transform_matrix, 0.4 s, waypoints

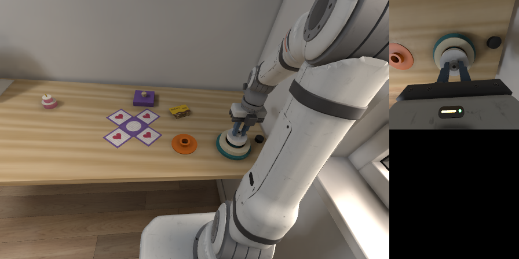R 416 -117 83, 0 0 -100, 0 -100 0, 23. Camera -52 179 579, 68 -18 -71, -12 -98 14
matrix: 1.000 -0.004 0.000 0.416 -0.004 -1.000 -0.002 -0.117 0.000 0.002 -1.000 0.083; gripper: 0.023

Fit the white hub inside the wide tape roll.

matrix: 1.000 -0.004 0.000 0.416 -0.004 -1.000 -0.002 -0.117 0.000 0.002 -1.000 0.065; gripper: 0.012
